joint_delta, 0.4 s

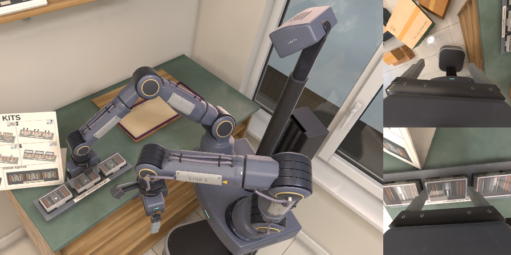R joints 0 54 -3 73 -27 54 80, 585 -233 55, 1 -7 -100, -91 -41 2, 100. L joints -25 19 0 90 -18 81 29, 429 118 319, 0 0 -100, 0 -100 0, 110. Torso joints 584. Base. Camera 574 553 1135, -33 -62 -71, -93 34 13

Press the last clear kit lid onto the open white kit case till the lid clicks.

R505518497495499486501490 L501504500495500502498500 B500500500
